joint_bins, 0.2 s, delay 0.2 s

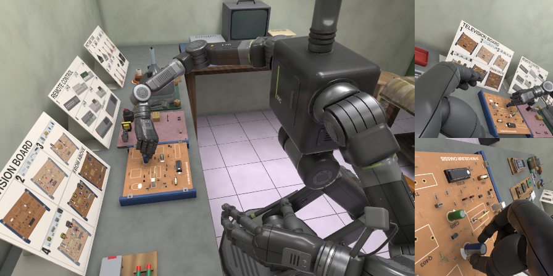R joints 82 38 -96 76 126 -54 -103, 531 -115 52, 31 18 -93, -44 90 3, 9, tips 15 28 125, 16 61 126, 7 43 69, -10 41 62, -21 40 56. L joints -22 37 61 122 122 -78 29, 277 352 281, 9 -96 -27, -99 -8 -7, 96, tips 15 12 123, 21 -106 124, 4 -106 125, -13 -107 122, -28 -104 102. Torso joints 264. Base. Camera 414 658 685, -11 -79 -60, -99 15 -1

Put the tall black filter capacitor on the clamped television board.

136 130 122 131 133 128 129 77 128 126 128 128 131 128 128 128 128 128 128 128 128 128 129 128 128 128 128 128 128 128 255 128 128 128 128 128 128 128 128 128 128 128 128 128 128 128 127 128 128 128
